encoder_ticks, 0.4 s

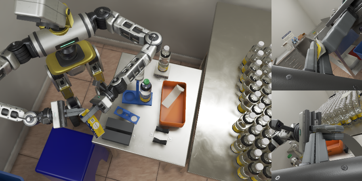R joints 113 60 -114 111 32 24 -95, 482 -75 365, 34 94 3, 89 -31 -32, 1. L joints 91 33 -88 100 -31 4 -107, 516 -80 358, 35 -94 1, -60 -23 -77, 2. Torso joints 480. Base. Camera 932 -62 1393, -38 20 -90, 47 88 0
3338,2727,747,3310,2416,2320,966,1,3088,2429,1050,3181,1696,2097,825,2,480,0,0,2048

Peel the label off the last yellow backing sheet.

3335,2723,755,3307,2422,2314,960,0,3093,2427,1042,3184,1697,2097,828,0,480,0,0,2048
